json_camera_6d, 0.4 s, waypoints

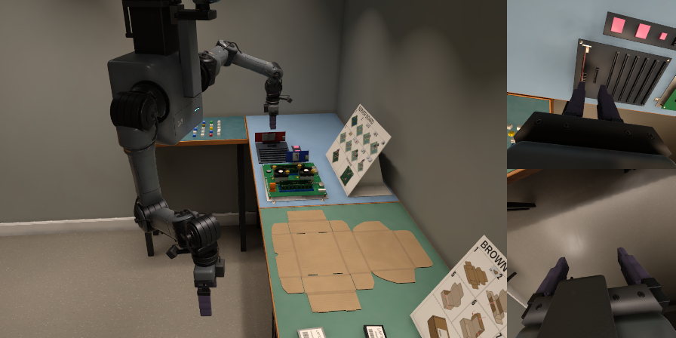R -118 336 1119, 1 90 44, -4 44 -90, 94. L 100 -223 2200, 2 90 44, 7 44 -90, 26. Base. Camera 897, -1 -90 -45
{"right": {"position": [-0.118, 0.336, 1.119], "rotation": [0.999, 0.005, -0.043, -0.041, 0.443, -0.896], "gripper": 0.094}, "left": {"position": [0.100, -0.223, 2.200], "rotation": [0.998, -0.045, 0.053, 0.068, 0.438, -0.896], "gripper": 0.026}, "base": [0.000, 0.000, 0.000]}

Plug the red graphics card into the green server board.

{"right": {"position": [-0.118, 0.337, 1.119], "rotation": [0.999, 0.006, -0.051, -0.048, 0.446, -0.894], "gripper": 0.094}, "left": {"position": [0.092, -0.214, 2.228], "rotation": [0.997, -0.046, 0.055, 0.070, 0.444, -0.893], "gripper": 0.029}, "base": [-0.001, 0.000, 0.000]}
